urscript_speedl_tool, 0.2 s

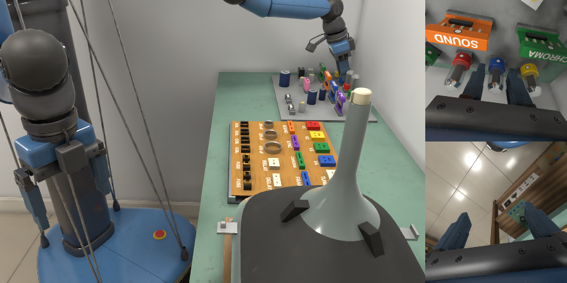R -221 360 438, 0 100 0, 66 0 75, 94. L 434 426 1160, 34 94 -3, 8 0 100, 39. Base. Camera 1221, -1 51 86, 100 2 0

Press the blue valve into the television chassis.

speedl(in_tool([0.000, 0.000, 0.000, 0.00, 0.00, 0.00]), a=5) # right
rq_move(0) # right
speedl(in_tool([0.015, 0.002, 0.034, 0.00, 0.00, 0.00]), a=5) # left
rq_move(150) # left
set_base([0.000, 0.000, 0.00])
